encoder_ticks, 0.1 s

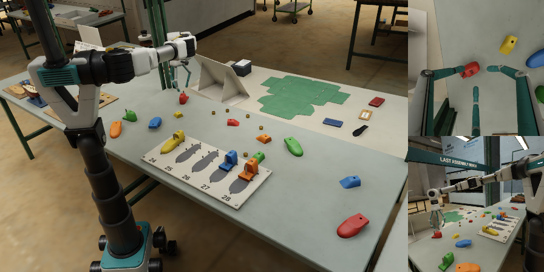R joints 80 38 -90 47 -91 80 78, 678 -333 114, -1 1 -100, -35 94 1, 62, tips 0 -38 200, 32 19 199, -33 19 199. Torso joints 493. Base. Camera -1084 -565 954, 82 6 -57, 0 -100 -10
2953,2485,1024,2579,1009,2960,2936,62,0,-38,200,32,19,199,-33,19,199,493,0,0,2048

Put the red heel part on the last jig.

2933,2455,1025,2523,1004,2931,2924,63,0,-38,199,32,20,199,-33,19,199,493,0,0,2048
